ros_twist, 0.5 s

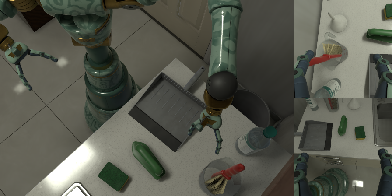R 304 -58 392, 41 63 -66, 80 -59 -6, 83, tips 0 -50 96, 0 49 97. L 471 366 330, 56 -12 -82, -62 -71 -32, 75, tips 0 44 98, 0 -42 98. Camera 614 220 1009, -36 0 -93, 0 100 0

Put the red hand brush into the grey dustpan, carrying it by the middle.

right_twist: {linear: {x: -0.001, y: -0.002, z: 0.000}, angular: {x: 0.00, y: 0.00, z: 0.00}}
right_gripper: {position: 0.083}
right_thumb: {thumb_x: 0.000, thumb_y: 0.000, thumb_z: 0.000}
right_index: {index_x: 0.000, index_y: 0.000, index_z: 0.000}
left_twist: {linear: {x: 0.022, y: 0.032, z: -0.080}, angular: {x: 1.35, y: 0.67, z: -0.58}}
left_gripper: {position: 0.034}
left_thumb: {thumb_x: 0.000, thumb_y: -0.027, thumb_z: -0.004}
left_index: {index_x: 0.000, index_y: 0.036, index_z: -0.009}
